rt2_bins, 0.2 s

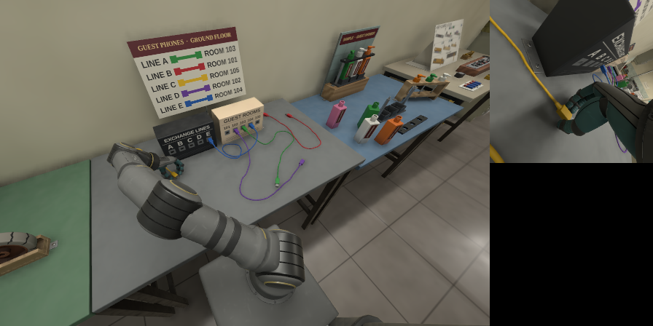R 522 148 13, -14 -6 -99, 40 -92 0, 24, tips 13 20 105, 18 57 105, 4 57 105. Base. Camera 7 121 579, 57 -33 -75, -49 -87 0

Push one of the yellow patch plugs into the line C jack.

0 133 130 129 122 142 142 180 128 128 128 128 128 128 128 128 128 128 128 128
